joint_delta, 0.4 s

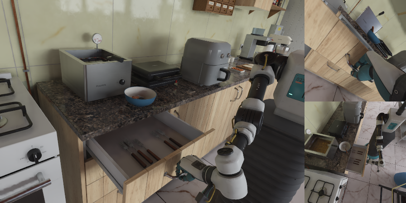R joints 53 -14 44 109 107 -93, 578 -186 30, -14 -41 -90, 0 -91 41, 0, tips 15 39 125, 16 55 126, 6 44 74, -10 40 66, -22 39 60. Torso joints 297. Camera 1051 79 577, -65 -63 -43, -73 67 11

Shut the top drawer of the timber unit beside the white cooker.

R484508531492493480501t504532483i507467481m501500497r500500497l501500497
